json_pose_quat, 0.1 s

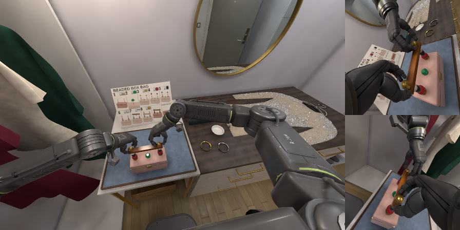R 436 -2 1054, -24 3 -97, 11 99 0, 29, tips 12 19 104, 20 60 105, 5 60 105, -8 34 55, -18 33 50. L 431 131 1054, 5 6 -100, -74 68 0, 29, tips 12 -19 104, 20 -60 106, 6 -60 105, -8 -34 55, -18 -33 50. Base. Camera 134 -14 1538, 70 -12 -71, -17 -98 0
{"right": {"position": [0.436, -0.002, 1.054], "rotation": [0.123, -0.053, -0.991, -0.007], "gripper": 0.029, "thumb": [0.012, 0.019, 0.104], "index": [0.020, 0.060, 0.105], "middle": [0.005, 0.060, 0.105], "ring": [-0.008, 0.034, 0.055], "little": [-0.018, 0.033, 0.050]}, "left": {"position": [0.431, 0.131, 1.054], "rotation": [0.033, -0.401, 0.915, 0.016], "gripper": 0.029, "thumb": [0.012, -0.019, 0.104], "index": [0.020, -0.060, 0.106], "middle": [0.006, -0.060, 0.105], "ring": [-0.008, -0.034, 0.055], "little": [-0.018, -0.033, 0.050]}, "base": [0.000, 0.000, 0.000]}

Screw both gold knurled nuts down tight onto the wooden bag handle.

{"right": {"position": [0.434, -0.001, 1.054], "rotation": [0.074, 0.147, -0.986, 0.011], "gripper": 0.022, "thumb": [0.012, 0.022, 0.104], "index": [0.020, 0.057, 0.105], "middle": [0.005, 0.056, 0.105], "little": [-0.017, 0.033, 0.049]}, "left": {"position": [0.432, 0.131, 1.053], "rotation": [-0.012, -0.562, 0.827, -0.008], "gripper": 0.019, "thumb": [0.012, -0.023, 0.104], "index": [0.020, -0.055, 0.106], "middle": [0.006, -0.056, 0.105], "ring": [-0.008, -0.034, 0.056]}}
